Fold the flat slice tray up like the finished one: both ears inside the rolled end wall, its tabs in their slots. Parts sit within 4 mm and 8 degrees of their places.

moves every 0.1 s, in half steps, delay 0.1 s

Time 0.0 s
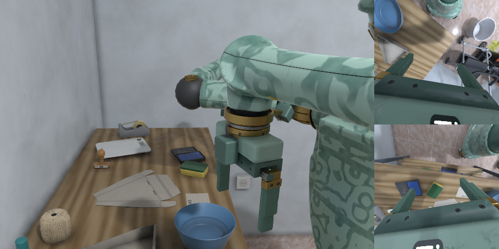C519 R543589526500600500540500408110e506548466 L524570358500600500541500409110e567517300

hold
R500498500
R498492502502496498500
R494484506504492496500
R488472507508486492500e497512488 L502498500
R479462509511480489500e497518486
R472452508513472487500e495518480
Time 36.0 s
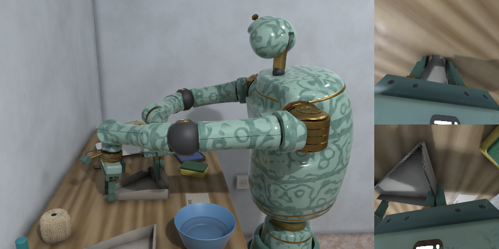C519 R480633496508597478591502541002e500582578 L439640478489599495460500592051e501571439

R500502500500502500519
hold
hold
hold
R502494500
R514478507501502510500
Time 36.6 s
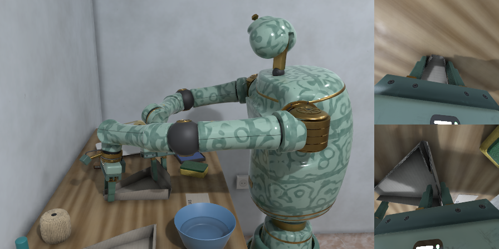C519 R480633496508597478591502541021e500583578 L438640478489599495460500592050e501571439

R529458514503504522500
R547448521507504526500
R561452525509502525492
R567472528511502521500
R565496528513502517500
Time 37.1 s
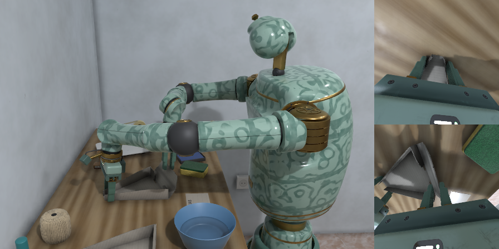C519 R489624500491598481591516539013e500576583 L438640478489599495460500592050e501571439

R551518521513500515500
R531532512511500513500
R510536505506500508500
R496532498502500502511
R486518493
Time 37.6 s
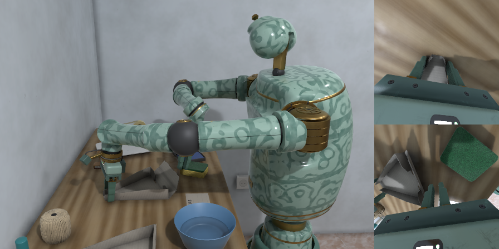C519 R499628505478597490589524540013e500575582 L439640478489599495460500592050e501571439

R480504491500500500521
R477486489
R473474489500500500500
R469472486502500496500
R465478484502500494500
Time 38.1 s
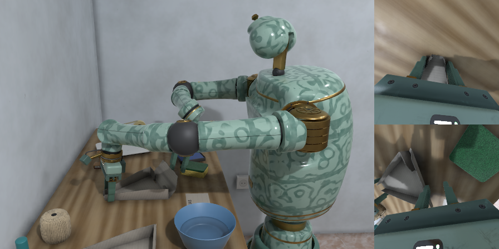C519 R493628502478597490589524540034e499573580 L439640478489599495460500592050e501571439

R463486482502500492500
R465492484504500492500
R465498484504500492500
R467504484504500492500
R473510489502500492500
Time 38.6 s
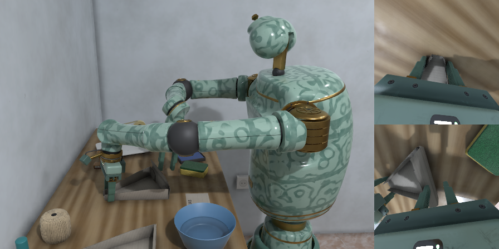C519 R485625498485599494590516541033e498572575 L438640478489599495460500592050e501571439

R480514493502500492500
R486518495502500492500
R486520493504500492500 L502500500500500500500
R486522493504500492500
R488522495504500492500
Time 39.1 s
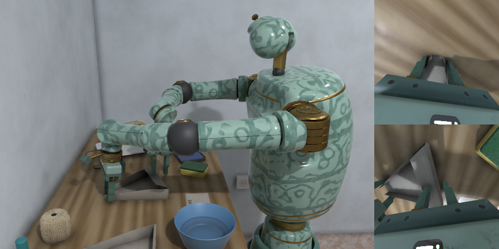C519 R480629496493600497591507541033e497573569 L438640478489599495460500592050e501571439

R494522498504500492500
R502520500502502492494 L502500500500500500522
R506516502496502494500
R506514504490500493491
R504516504484500493500
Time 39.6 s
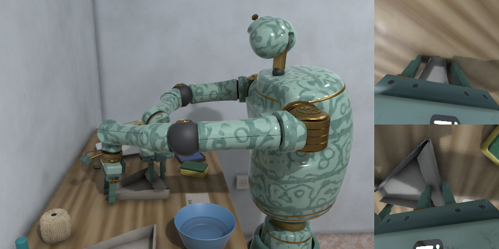C519 R478634495501600498591500541020e497576568 L439640478489599495460500591072e501571439

R502518502480500491500 L500496500
R500520500478500491497 L500480500
R500518500478500491492 L502460500
R504512502482500493500 L506442496504500500500
R508510504488500493493 L517434491510500499495
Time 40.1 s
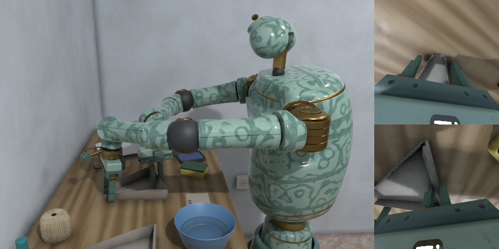C519 R478637495508598482591501541014e499583574 L439636478489599495460500592072e501569438

R510510505494500496493 L541434480520500497500
R510510505498500496494 L574442474526500495473
L599460475530500496500
L611480486532500496476
R506508502 L616500500532500494500
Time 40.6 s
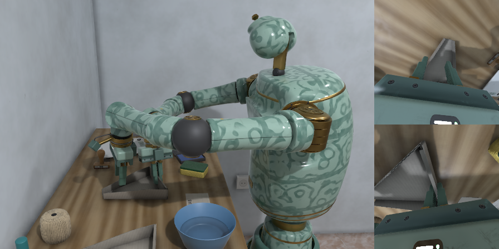C519 R479637496510597476591501541006e500585577 L455621473490598515460482590029e509564408

L615510514532500494481
R506508502502500498490 L603518528530500494500
L588526537530500496500e534544458
L558532537520500497500
L532534530510500497500
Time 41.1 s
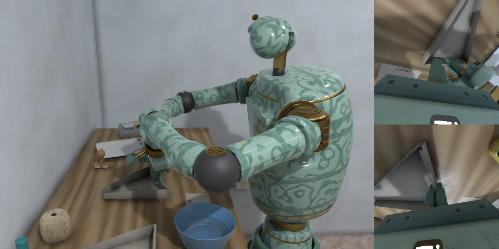C519 R479637496510597476591501541006e500585577 L479624478493592539459462583000e518573394

L513532519
L506530506
L502518500
hold
hold
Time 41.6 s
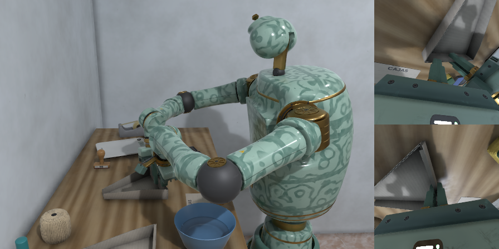C519 R479637496510597476591501541006e500585577 L484630482493590544459458581000e519577394

R506508502502500498509 L500518500
L500524500
L500526498
R504506500 L500526498
hold
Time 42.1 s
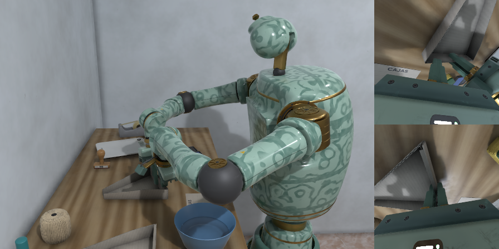C519 R479637496510597476591501541006e500585577 L484631482493590544459457581000e519578394

R504506500500500500500
L500526500
R504506500500500498520
hold
hold
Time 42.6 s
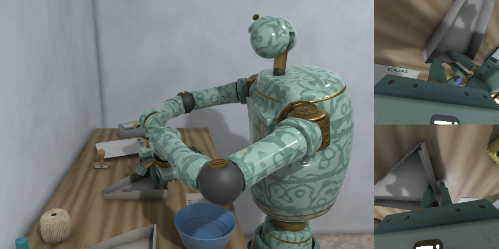C519 R480638496510597476591500541027e500586577 L484631482493589544459457580000e519578394

hold
hold
hold
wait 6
R496502500
hold
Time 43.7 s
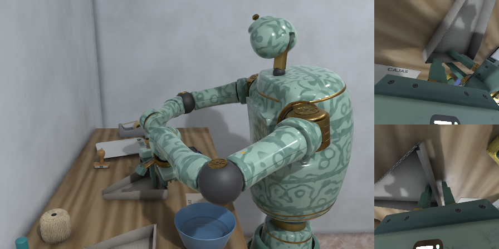C519 R480638496510597476591500541026e501586577 L484631482493590544459457580000e519578394

R496502500
hold
hold
R496486504 L500518500
R496470508 L500510500
R493452512 L500496500
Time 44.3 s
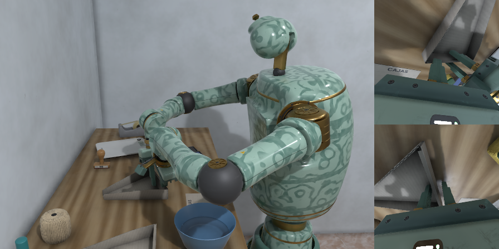C519 R479637496511597476591500541026e500585577 L484631482493590544459457581000e519578394

R493442514 L502480500498500500510
R495438512 L502460498500500500507
R502440508500500500512 L506444496500500500520
R505438510 L515434491
R507434520500500500512 L523430485500500500520
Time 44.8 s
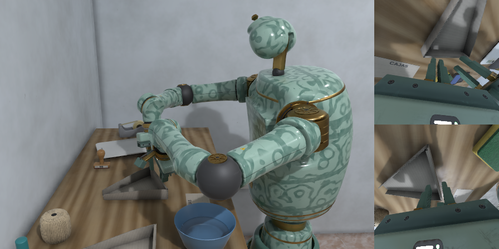C519 R478623499510597476591500541038e499577580 L484623481494590543458458581021e519574393

R510438537 L535438476
R514448547500500500510 L548450473500500500519
R512464547 L546466472
R508480538 L537482476
R505494522 L521494485
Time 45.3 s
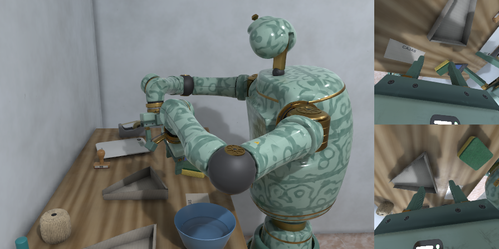C519 R480609508510597476591501541060e501569588 L493609476493590543458458581060e525567386

hold
hold
hold
R502500500
hold
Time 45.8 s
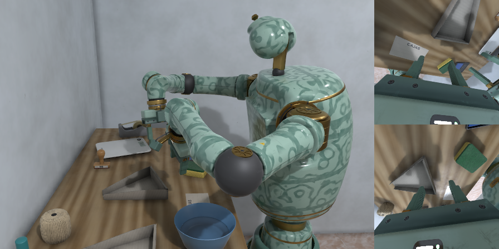C519 R481608511510597476591500541060e502569591 L496608474494590543458458581060e527567384

hold
hold
hold
hold
hold
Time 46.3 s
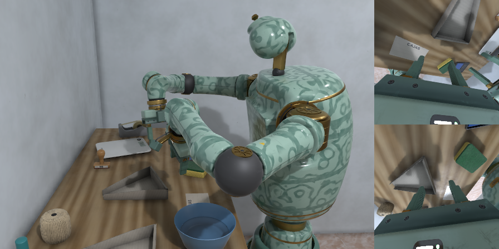C519 R481608511510597476591500541060e502569591 L496608474494590543458458581060e527567384

hold
hold
hold
hold
hold
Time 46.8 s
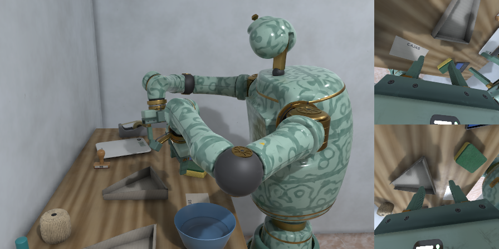C519 R481608511510597476591500541060e502569591 L496608474494590543458458581060e527567384

done
